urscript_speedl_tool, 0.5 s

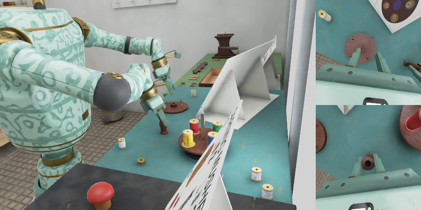R -17 421 889, 34 93 13, 35 0 -94, 29. L 29 371 1095, 32 95 -3, -11 0 -99, 44. Base. Camera 472, -3 37 93, 100 9 0

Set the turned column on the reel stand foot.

speedl(in_tool([0.045, 0.017, -0.095, -0.02, 0.00, 0.05]), a=5) # right
rq_move(190) # right
speedl(in_tool([0.000, 0.000, 0.000, 0.00, 0.00, 0.00]), a=5) # left
rq_move(152) # left
set_base([0.000, 0.000, 0.000])
